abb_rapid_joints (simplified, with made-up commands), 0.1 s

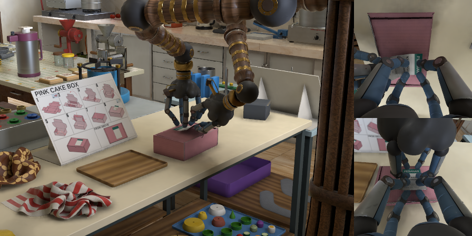R joints 3 86 -142 125 18 -100 -81, 553 -18 124, 82 -5 -57, -41 -75 -53, 28, tips 0 -24 179, 24 0 179, 0 24 179, -23 0 179. L joints 17 86 -116 94 85 -65 -53, 631 -19 107, -2 0 -100, 67 75 -1, 34, tips 0 27 179, 27 0 179, 0 -27 179, -27 0 179. Torso joints 444. Base. Camera -674 1506 734, 63 -72 -29, -75 -66 0
T_ROB_R: MoveAbsJ [3.5,85.7,-141.7,124.7,18.3,-99.8,-81.4], v10, fine, tool0;
T_ROB_R: g_MoveTo 27.8;
T_ROB_R: Set_thumb [0.0,-23.7,179.0];
T_ROB_R: Set_index [23.7,0.1,178.8];
T_ROB_R: Set_middle [0.4,23.7,178.5];
T_ROB_R: Set_ring [-23.4,0.0,178.8];
T_ROB_L: MoveAbsJ [17.1,86.2,-115.8,93.6,84.8,-64.7,-53.4], v10, fine, tool0;
T_ROB_L: g_MoveTo 34.4;
T_ROB_L: Set_thumb [0.0,26.9,178.7];
T_ROB_L: Set_index [27.4,0.5,178.8];
T_ROB_L: Set_middle [0.0,-27.1,179.0];
T_ROB_L: Set_ring [-27.5,-0.2,179.1];
Set_torso [443.5];
Set_base [0.0,0.0,0.0];

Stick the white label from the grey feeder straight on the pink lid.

T_ROB_R: MoveAbsJ [3.4,85.6,-141.7,124.7,18.3,-99.8,-81.4], v10, fine, tool0;
T_ROB_R: Set_thumb [0.0,-24.1,178.4];
T_ROB_R: Set_index [24.2,0.2,178.8];
T_ROB_R: Set_middle [0.4,23.7,179.5];
T_ROB_R: Set_ring [-24.1,0.0,178.9];
T_ROB_L: MoveAbsJ [17.1,86.0,-115.9,93.4,84.6,-64.6,-53.5], v10, fine, tool0;
T_ROB_L: g_MoveTo 34.8;
T_ROB_L: Set_index [27.5,0.5,178.8];
T_ROB_L: Set_middle [0.0,-27.7,179.0];
T_ROB_L: Set_ring [-27.6,-0.3,179.0];
Set_base [0.0,0.1,0.0];
